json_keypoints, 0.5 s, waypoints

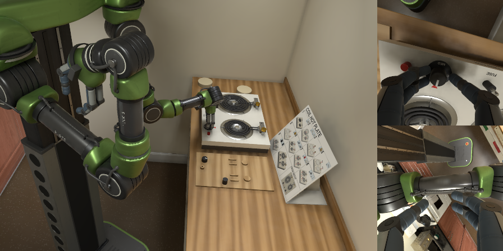R 303 -213 1597, -47 -1 -88, 88 0 -47, 40, tips 0 -29 145, 12 28 146, -12 28 146. L 255 656 955, 2 2 -100, -63 78 0, 33, tips 0 25 145, 12 -25 146, -12 -26 146. Base. Camera 849 -649 2049, -38 69 -62, 85 52 6
{"right": {"points": [359.1, -212.1, 1703.5, 276.4, -213.4, 1611.5, 329.4, -213.5, 1583.4], "thumb": [0.0, -29.1, 145.4], "index": [11.5, 27.9, 146.3], "middle": [-11.5, 27.9, 146.3]}, "left": {"points": [252.5, 654.1, 1074.8, 238.3, 676.7, 954.9, 271.7, 635.7, 954.9], "thumb": [0.0, 24.7, 145.4], "index": [11.5, -24.8, 146.4], "middle": [-11.5, -25.8, 146.4]}, "base": [0.0, 0.0, 0.000]}

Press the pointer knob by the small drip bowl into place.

{"right": {"points": [359.2, -211.6, 1703.5, 276.8, -212.8, 1611.4, 329.2, -212.9, 1583.6], "thumb": [0.0, -28.7, 145.5], "index": [11.5, 28.2, 146.4], "middle": [-11.5, 28.2, 146.4]}, "left": {"points": [252.7, 654.0, 1087.3, 237.6, 677.7, 967.4, 272.9, 634.5, 967.3], "thumb": [0.0, 26.5, 145.3], "index": [11.5, -25.5, 146.4], "middle": [-11.5, -26.5, 146.4]}, "base": [0.0, -0.2, 0.000]}
